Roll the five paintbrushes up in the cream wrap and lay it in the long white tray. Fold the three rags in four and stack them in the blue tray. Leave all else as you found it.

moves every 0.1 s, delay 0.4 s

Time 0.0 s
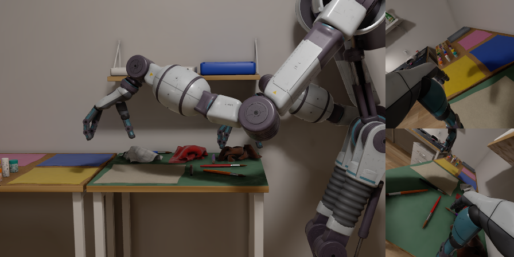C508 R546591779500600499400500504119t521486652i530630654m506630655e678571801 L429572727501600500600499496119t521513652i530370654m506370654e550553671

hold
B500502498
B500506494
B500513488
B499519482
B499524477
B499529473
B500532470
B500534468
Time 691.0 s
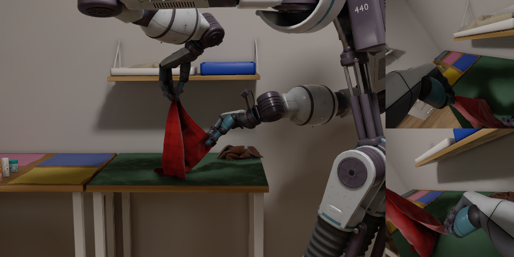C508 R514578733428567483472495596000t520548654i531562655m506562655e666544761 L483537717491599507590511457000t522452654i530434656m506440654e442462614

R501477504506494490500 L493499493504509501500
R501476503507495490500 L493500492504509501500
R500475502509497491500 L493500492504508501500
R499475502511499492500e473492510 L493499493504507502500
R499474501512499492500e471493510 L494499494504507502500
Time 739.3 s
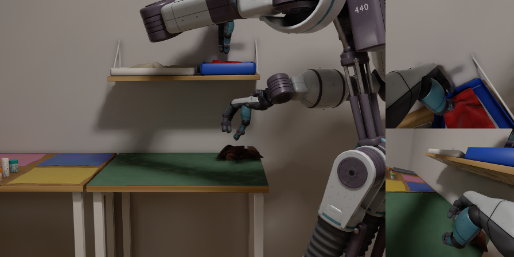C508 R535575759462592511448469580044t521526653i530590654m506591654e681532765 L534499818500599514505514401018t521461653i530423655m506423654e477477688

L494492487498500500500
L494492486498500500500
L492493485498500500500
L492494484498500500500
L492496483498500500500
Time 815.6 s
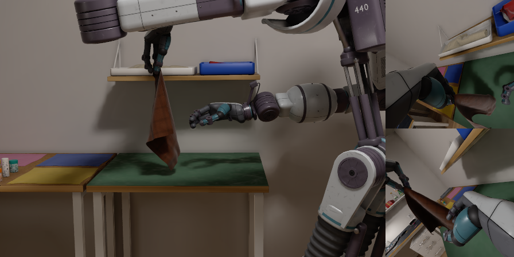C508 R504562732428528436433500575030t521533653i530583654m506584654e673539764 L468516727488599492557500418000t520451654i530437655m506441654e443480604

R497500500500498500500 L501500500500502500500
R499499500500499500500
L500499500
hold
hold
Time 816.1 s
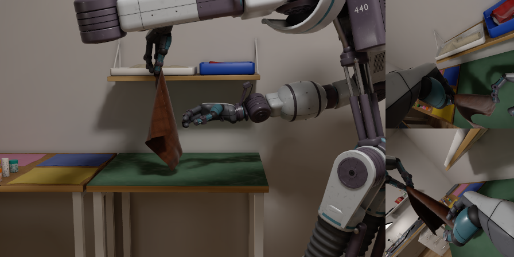C508 R499562732434524429427500568030t521533653i530583654m506584654e665534770 L469516727488599493550499413000t520451654i530438655m506441654e443480603

hold
hold
hold
hold
hold
hold
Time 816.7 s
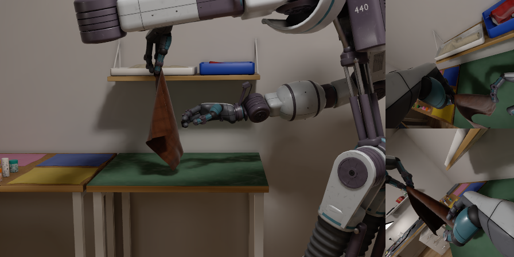C508 R499561732435524428426500567030t521533653i530583654m506584654e665534771 L469516727488599493549500413000t520451654i530438655m506441654e443480603

hold
hold
hold
hold
hold
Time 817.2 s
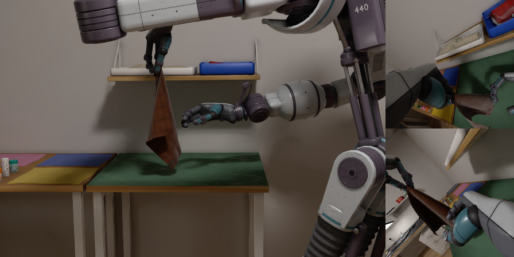C508 R499561732435524428426500567030t521533653i530583654m506584654e665534771 L469516727488599493549500413000t520451654i530438655m506441654e443480603

hold
hold
hold
hold
R500500499
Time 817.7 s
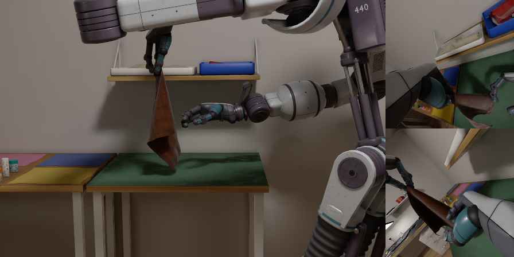C508 R499561732435524428426500567030t521533653i530583654m506584654e665534771 L469516727488599493549500413000t520451654i530438655m506441654e443480603

R500500496500502500500
R500501492500504500500
R500501488500507500500
R499500486500509500500
R498501484500510500500e506535461
R497502485500511500500
R496502485500511500500
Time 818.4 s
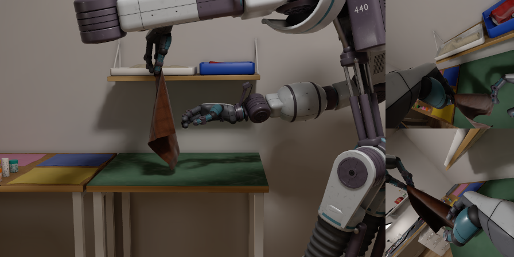C508 R499562730433524430428500569030t521533653i530583654m506584654e666537768 L469516728488599493549499413000t520451654i530438655m506441654e443480603

R496503485500510500500
R494502486500509501500
R492503488500509501500
R489503489500508500500
R486504489500506500500
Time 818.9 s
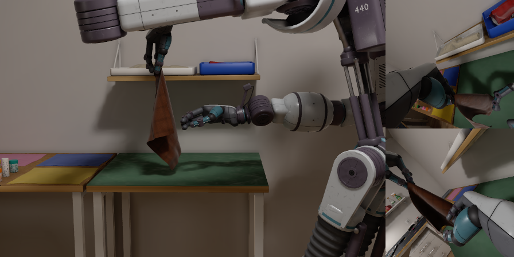C508 R497562723421525443442500581030t521533653i530583654m506584654e668555747 L469516727488599493549499413000t520451654i530438655m506441654e443480603

R484504490500504500500
R485505491500503500500e484511482
R486504492500502500500
R487504493
R489503495
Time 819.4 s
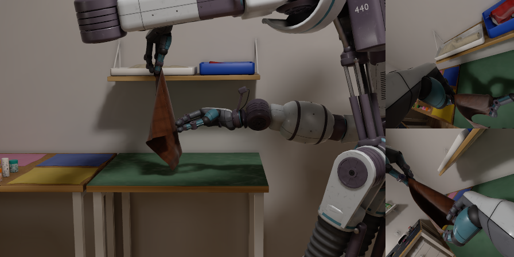C508 R491563717414524456454500589030t521533653i530583654m506584654e663569726 L469515727488599493549500413000t520451654i530438655m506441654e443480603

R492502497
R496500498
hold
hold
hold
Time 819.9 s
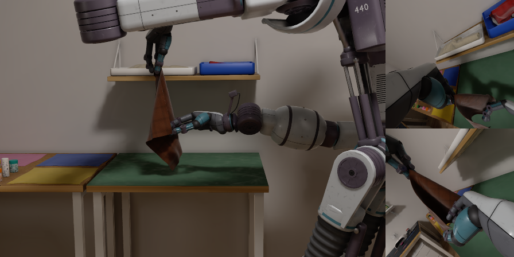C508 R484566713413524458457500590030t521533653i530583654m506584654e655573719 L469516727488599493549500413000t520451654i530438655m506441654e443480603

hold
hold
hold
hold
hold
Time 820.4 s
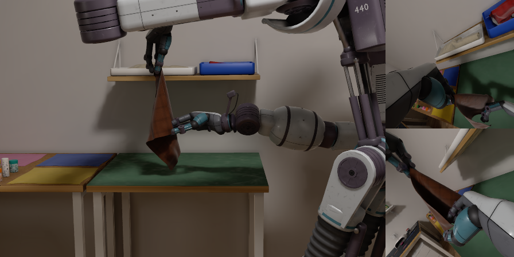C508 R483566713412524458457500590030t521533653i530583654m506584654e654574718 L469516727488599493549500413000t520451654i530438655m506441654e443480603

hold
hold
hold
hold
hold
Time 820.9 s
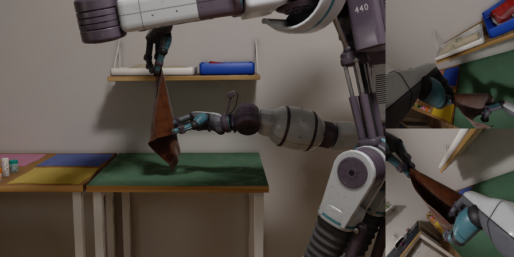C508 R483566713412524458457500590030t521533653i530583654m506584654e654574718 L469516727488599493549500413000t520451654i530438655m506441654e443480603

hold
hold
hold
hold
hold
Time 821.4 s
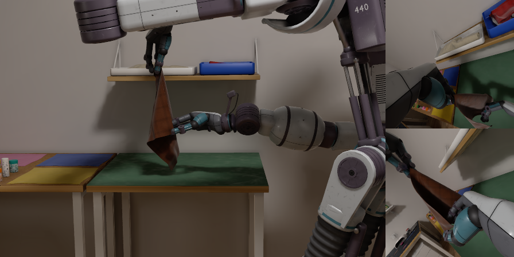C508 R483566713412524458457500590030t521533653i530583654m506584654e654574718 L469516727488599493549500413000t520451654i530438655m506441654e443480603

hold
R499500500t500501500i500499500m500499500
R498501499t500504500i500496500m500496500
R497501499
R497500499i500496500m500496500
Rt500503500i500496500m500496500
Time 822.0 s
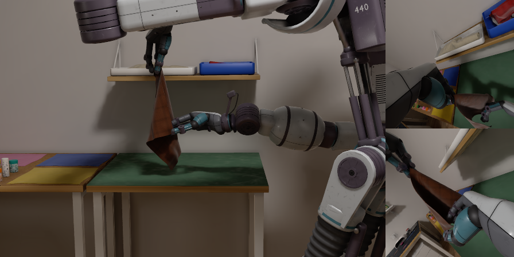C508 R483566713412524458457500590030t521533653i530583654m506584654e654574718 L469516727488599493549500413000t520451654i530438655m506441654e443480603

Ri500496500m500496500
Rt500503500i500496500m500496500
Rt500503500i500496500m500496500
Rt500503500i500496500m500496500
Rt500503500i500496500m500496500
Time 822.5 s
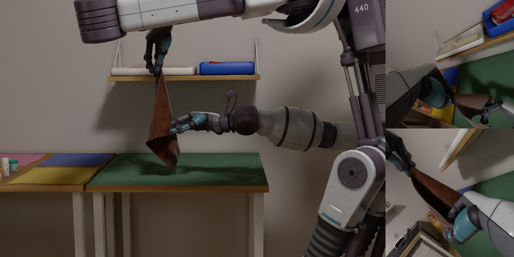C508 R482566712413524458457500590020t521538653i530578654m506578654e653574718 L469516727488599493549500413000t520451654i530438655m506441654e443480603

Rt500503500i500496500m500495500
Rt500503500i500496500m500495500
Rt500503500i500495500m500495500
Rt500503500i500495500m500495500
Rt500503500i500496500
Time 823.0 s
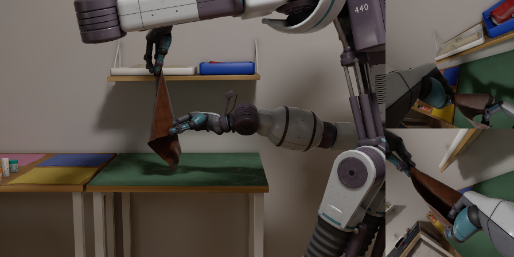C508 R482566712412524458457500590010t522542653i529572654m506572654e653574718 L469516727488599493549500413000t520451654i530438655m506441654e443480603

Rt500503500i500496500m500496500
Rt500504500i500495499m500495500
hold
Rt500506500
Rt500504499
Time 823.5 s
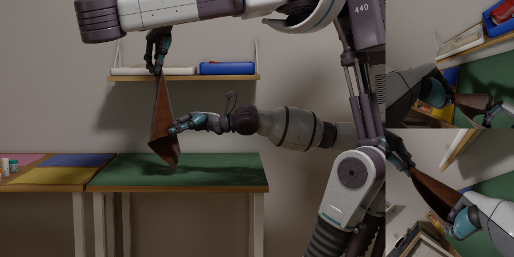C508 R482566712412524458457500590000t522546653i530566655m506565654e653574718 L469516727488599493549500413000t520451654i530438655m506441654e443480603

Rt501511496i500491497m500496498
Rt502518493i499486495m501493496
Rt502521493i499485495
hold
hold
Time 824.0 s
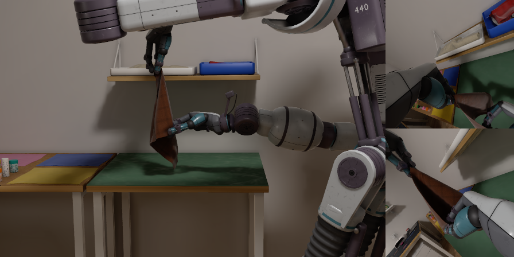C508 R482566712412524458457500590000t521546654i530565655m506562655e653574718 L469516727488599493549500413000t520451654i530438655m506441654e443480603

hold
hold
hold
hold
hold
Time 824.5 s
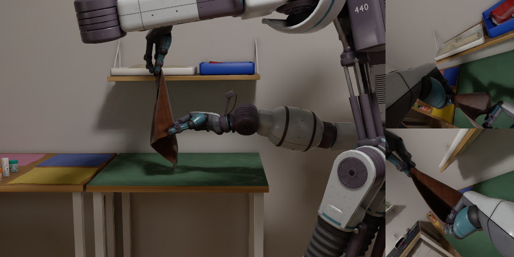C508 R482566712412524458457500590000t521546654i530562655m506561654e653574718 L469516727488599493549500413000t520451654i530438655m506441654e443480603

hold
hold
hold
hold
hold
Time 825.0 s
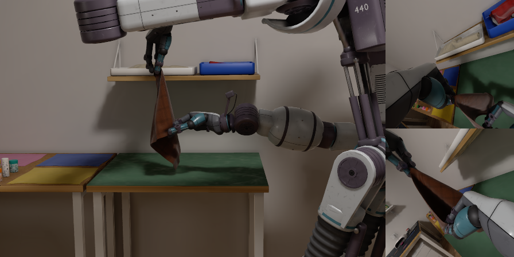C508 R482566712412524458457500590000t521546654i530562655m506561654e653574718 L469516727488599493549500413000t520451654i530438655m506441654e443480603

hold
hold
hold
hold
hold
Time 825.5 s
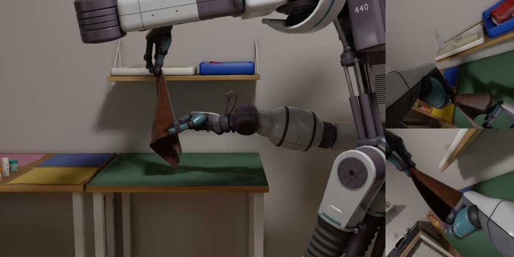C508 R482566712412524458457500590000t521546654i530562655m506561654e653574718 L469516727488599493549500413000t520451654i530438655m506441654e443480603

hold
R504499502501500498500 L499502498501500500500
R509498506502500496500 L499503496502500500500
R515496509504500494500e510488526 L499505494503499500500
R518495511505500492500 L499507492503499500500
R519494513506499491500 L499508491504499500500
R519492514506499491500 L499508491504499500500
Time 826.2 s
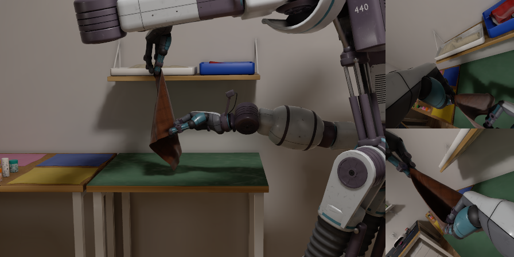C508 R483566713413526458457500590000t521546654i530562655m506561654e653573719 L469516727488599494549500413000t520451654i530438655m506441654e443480602

R518492513506500491500 L499508490504499500500
R517492512506500491500e505482530 L500508491504499500500
R516492511507500490500e503481530 L500509490504499500500
R515491511508500490500 L501508491504499500500
R515490511509500490500 L500507491505499500500
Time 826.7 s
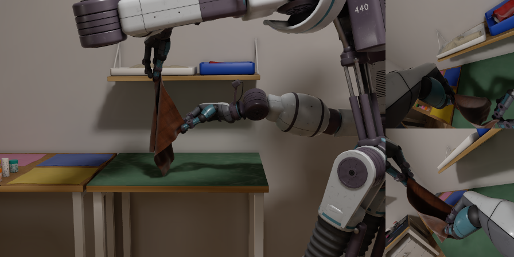C508 R493563720418543462457498590000t521546654i530563655m506561654e660566734 L468520723488599500551506414000t520451654i530438655m506441654e444483594

R515490510509500489500 L501509490505500499500
R513488510509500489500 L501508490504499499500
R512488509509501489500e491487520 L502508491504499499500
R512488509509501489500e489488519 L502508491504499499500t503479492
R511487509509500490500e487489517 L502508491505499500500
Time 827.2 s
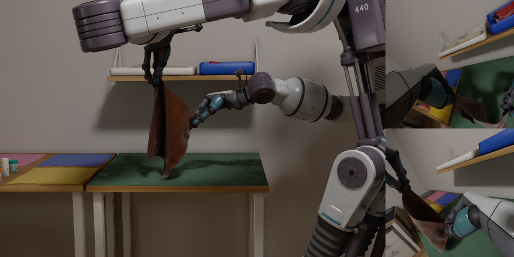C508 R503560726428562470456493590000t521547654i530563655m506561654e662557748 L468525718488599508553513416000t520451654i530438655m506441654e446485584

R509487508509500490500e484491515 L502507492505499500500
R507486507509501490500e481491513 L503507492504500499500
R506486506510500490500e479491512 L502506493504499499500
R506486505511500491500e479492511 L503507493504499499500
R506486505511500491500 L503508493504499500500
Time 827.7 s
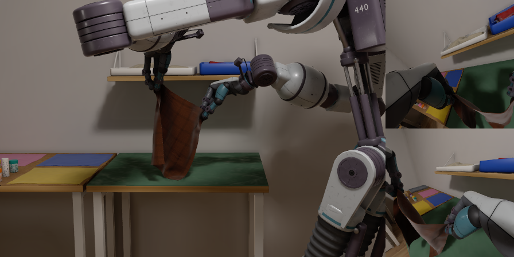C508 R510554732442579482455487588000t521547654i530563655m506560654e657550758 L469529713489598516554519418000t520452654i530438655m506441654e448487575

R505483505511500491500 L503506493504499500500
R505483505510500491500 L503506494504499500500
R504483504510500491500 L503506494504499500500
R503483504510500491500 L503505495504499499500
R502484503510500492500 L503505495503499499500
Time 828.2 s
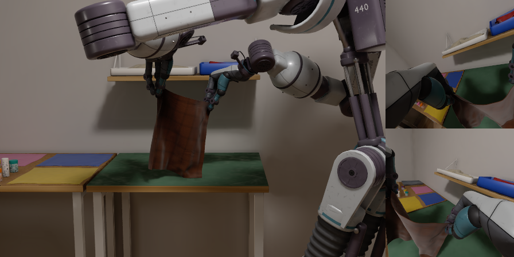C508 R515546736457590499452478585000t520547654i530563655m506560654e648546765 L471532710490597523556525421000t520452654i530438655m506441654e451489567

R501487502508500494500e478490508 L502504496503499500500
R501490501505500495500 L502504497
R500494501503500497500
hold
R500501500
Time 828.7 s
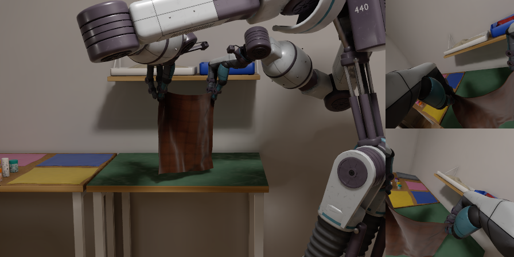C508 R517538738471594516448471580000t520547654i530563655m506560654e635541769 L472535707490595530558530424000t520452654i530438655m506441654e453490561

hold
hold
hold
hold
hold
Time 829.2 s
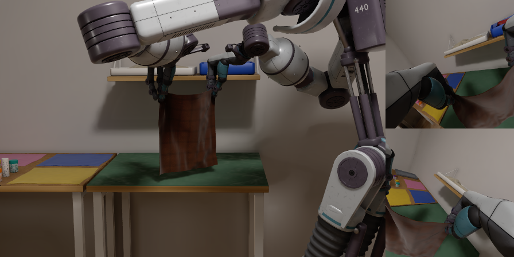C508 R517536739474595520447469579000t520547654i530563655m506560654e630539771 L473536707490595530558530424000t520452654i530438655m506441654e454490560

hold
hold
hold
hold
hold
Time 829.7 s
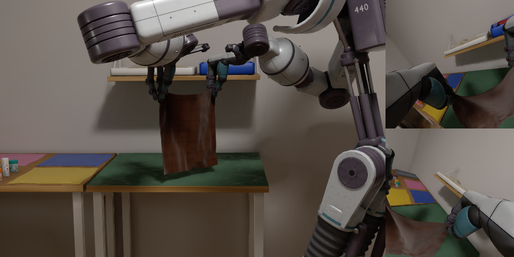C508 R517536739474595519447469579000t520547654i530563655m506560654e630539771 L472536707490595530558530424000t520452654i530438655m506441654e454490560

hold
hold
hold
hold
hold
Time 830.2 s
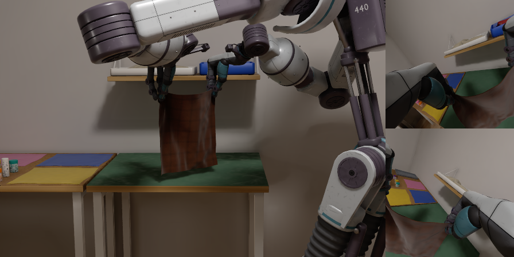C508 R517536739474595519447469579000t520547654i530563655m506560654e630539771 L472536707490595530558530424000t520452654i530438655m506441654e454490560

hold
hold
hold
hold
hold
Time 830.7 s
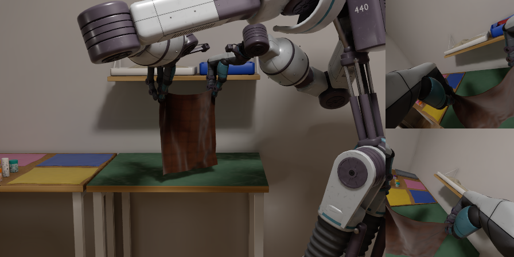C508 R517536739474595519447469579000t520547654i530563655m506560654e630539771 L472536707490595530558530424000t520452654i530438655m506441654e454490560

hold
R501505500 L500505500501500500500
R502510501 L499510499
R502515502 L498516499
R500518504 L496518500
R499521506500500501500e515501499 L494520502501499500500e501505501
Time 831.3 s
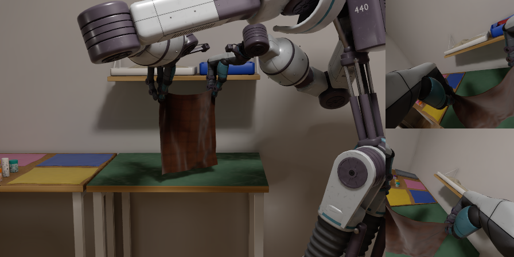C508 R517536739474595519447469579000t520547654i530563655m506560654e630539771 L472536707490595531558531424000t520452654i530438655m506441654e454490560

R496519509501500502500 L493519506
R492517512 L492517511502500501500
R489517514502500501500 L490517514502500502500
R488515515 L489516515502500502500
R489514515502500502500 L488514515502499501500
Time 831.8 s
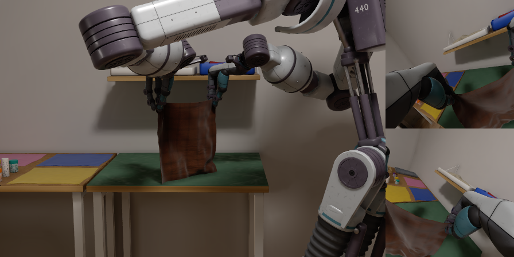C508 R518545741473594520448469579000t520547654i530563655m506560654e636541770 L471545707490594532558532425000t520452654i530438655m506441654e455493559

R489513515e504498502 L488513515502499501500
R488512514502500502500e501497502 L488512515502500502500
R487511515502500502500e500498501 L488511515502500502500
R488510514 L488510514502500501500
R491508511501500501500 L491509511502500501500
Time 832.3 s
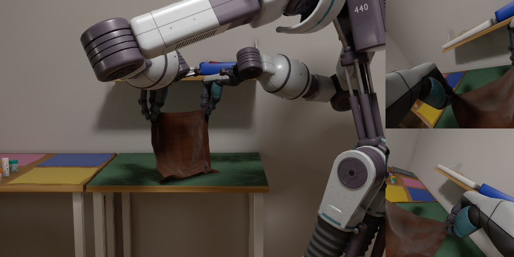C508 R512554749472593523448465578000t520547654i530563655m506560654e640541769 L465554715488593535558535427000t520452654i530438655m506441654e455499565

R493504508 L493504508
R497502504501500501500 L496501503
L499500501
L500500500
hold
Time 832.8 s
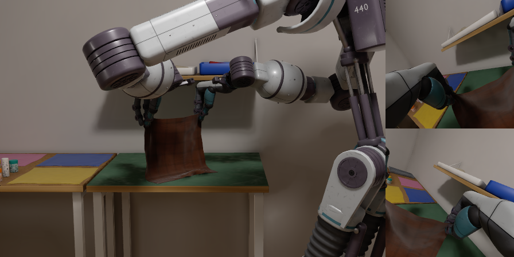C508 R506559756470592525449462577000t520547654i530562655m506560654e640540770 L459559723485592538557539427000t520452654i530438655m506441654e455505570

hold
hold
hold
hold
hold
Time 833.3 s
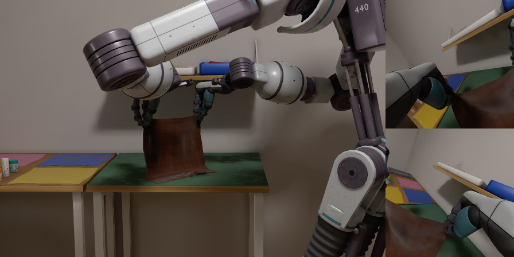C508 R505559757469591526450461577000t520547654i530562655m506560654e640541770 L458559723485591538557539428000t520452654i530438655m506441654e455505571

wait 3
R498503502 L499503501
R497506504 L499506502501499500500
R495510506501501501500 L498509503501499501500e500504503
R494512508502501501500 L496511504501500501500
R493513509502500501500 L495513506501500501500
R493513509e500499500 L495514506502500501500
R494515509502500501500e500500499 L495515507502500501500
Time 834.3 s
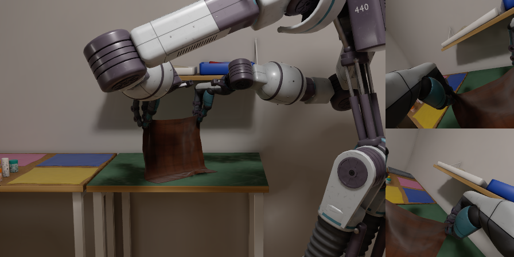C508 R505561758469592526449461577000t520547654i530562655m506560654e640541770 L458561724485591538557539428000t520452654i530438655m506441654e455506571

R494515510502501502500e501502498 L494516508502499502500
R494516508501500502500 L494516508
R495516507502500501500 L495516507502500502500
R499515502502500502500 L498515503
R503516497502500502500 L503515497503500501500
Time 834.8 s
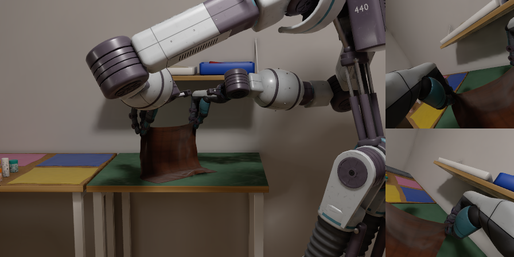C508 R501568763468590529451458576000t520547654i530562655m506560654e639542769 L455568727483590540557542429000t520452654i530438655m506441654e456510574

R507514493503500502500 L506514492503499502500
R510514490503501502500e508506494 L509515490503499502500
R510515490503501502500 L510515490503499503500e508509492
R508516491504500503500 L509515491503500503500e509510492
R508516491504500503500 L508516491504500503500e512513490
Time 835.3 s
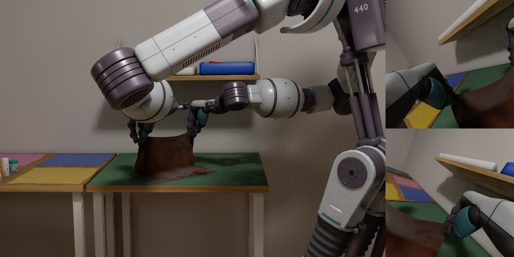C508 R499576765465588532452454575000t520547654i530562655m506560654e641545766 L454576729481588543556546431000t520452654i530438655m506441654e459517575

R508517490505501503500 L508517491505499504500e513515490
R507515491505501504500 L508515491506499504500
R508517491505501504500 L508516492506499504500
R507517492505501504500 L507517493505499504500
R506518492506501504500 L506518493505499504500
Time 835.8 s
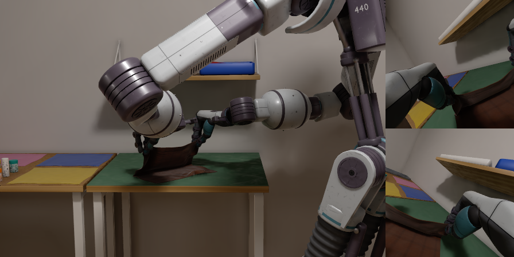C508 R504585760462584538455447572000t520547654i530562655m506560654e645548762 L459584724476584548554553434000t520452654i530438655m506441654e464523570

R505517493506500504500 L504518493506499504500
R505518492505500504500e501507491 L505519493506499504500
R505517492505501504500e500506492 L506517492505500504500
R506515491504501503500 L506515491504500503500
R507512490 L506511489e505503495
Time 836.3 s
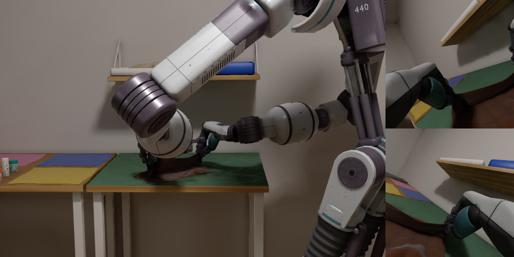C508 R508593756457577547461437567000t520547654i530562655m506560654e649554756 L462593720469577556551563441000t520452654i530438655m506441654e472531566

R507508488 L507508488e502499494
R506504489 L505504489
R504501492 L504501492
R502501496 L503500496
hold
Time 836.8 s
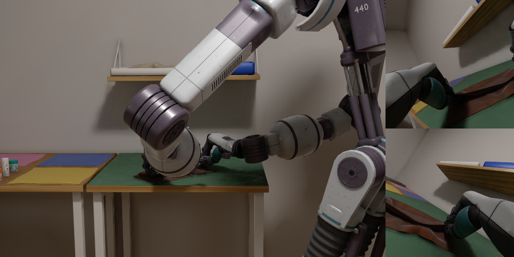C508 R511601751453571553465430562000t520546654i530562655m506560654e650557751 L465601715465570562548570447000t520452654i530439655m506441653e478537563

R500500500
hold
hold
R502499498 L502500498
R503499497 L503500496
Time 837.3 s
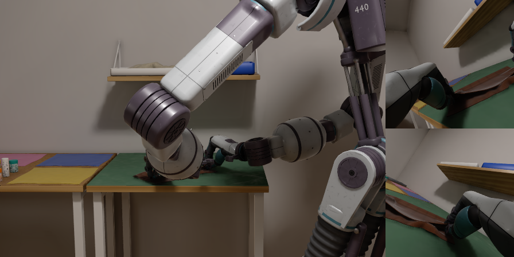C508 R512602747453571553465430562000t520546654i530562655m506560654e651558749 L467602712465570562548570447000t520452654i530439655m506441653e479536560

R504499496501500500500 L503500496
R504499496 L503500496500500501500
R504500496 L503500496
R503500497 L503500496
R502500498
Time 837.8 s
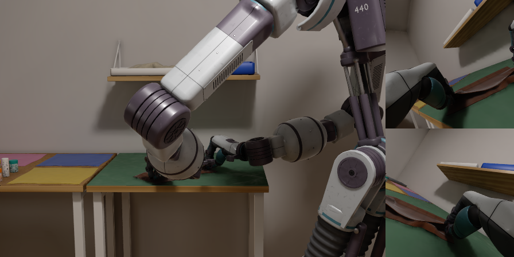C508 R513602746453571553465430562000t520546654i530562655m506560654e651558749 L468602711465570562548570447000t520452654i530439655m506441653e479536560

hold
hold
hold
Rt503518494i499490496m500496498 L500500499t503481494i499510496m500502499
R500499500500499500500t502507497i500501499m499505500 Lt502493496i499499499m500493500
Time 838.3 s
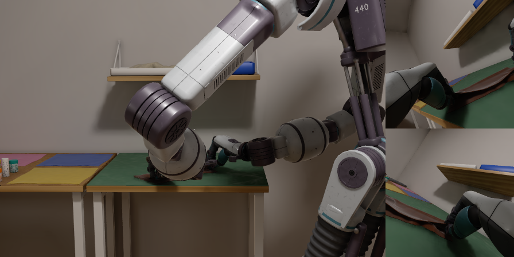C508 R515602745453570554465430562000t520546654i530562655m506560654e652559748 L469602709465570562547571447000t520452654i530439655m506441653e479536558

R501499499t501495499i500512501m500512500 L501499499t501506498i500487501m500488500
R502499499t501490500i500515501m500517501 L501499499t501510499i500484500m500482501
R502499499t501487500i500517500m500514500 L501499498t502511500i500482499m500486501
R501498500t500492500i500509499m500509500 Lt501508501i500489499m500490501
Rt500498500i500503499 L500499499t501503500i500495500
R501499499 L500499499
Ri500499500 Lt500499500i500501500
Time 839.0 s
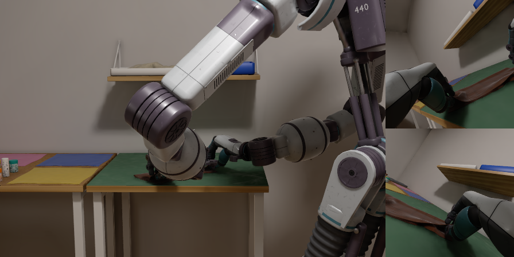C508 R515601744453570553464430561007t521544653i530571655m506571654e653558748 L469602709465570562547571447005t521456652i530431655m506430654e479536558

R500500500
hold
hold
R505500494t500498500i500502500m500502500 L503500493t500502500i500498500m500498500
R510499488t500494500i500506500m500505500e505500498 L507499486t500506500i500494500m500494500
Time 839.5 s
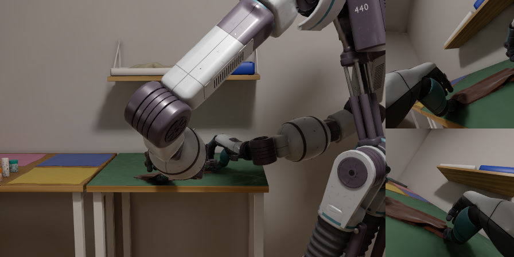C508 R516601744453570553464430561022t521537653i530579655m506580654e653558748 L469601708465570562547571447022t522463653i530421654m506420655e479535557

R516497484500500501500t500491500i500509500m500509500e509500498 L510498480500500499500t500509500i500491500m500492500
R519493485499500500500t500491500i500509500m500509500e513498499 L510495479499500499500m500493500
R523487491494499497500e520492505 L509489482495500496500
R523479499490499495500e523484513 L507480487491501493500
R522475503488499494500e522481517 L505474492489502492500
R519474503488499493500e518481517 L505473495488503492500
